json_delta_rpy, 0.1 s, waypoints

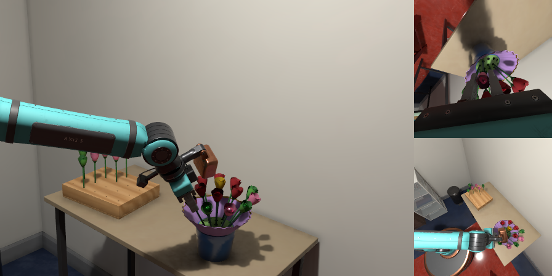R 436 -355 193, 47 -22 -85, 71 67 22, 24. Base. Camera -539 -761 735, 88 34 -32, 38 -93 6

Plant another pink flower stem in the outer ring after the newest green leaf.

{"arm": {"position": {"x": 0.6, "y": 0.0, "z": -1.0}, "rotation": {"roll": 0.3, "pitch": 0.4, "yaw": 0.0}, "grip": 0.36}, "base": {"forward": -0.1, "left": -0.8, "turn_left": 0.0}}
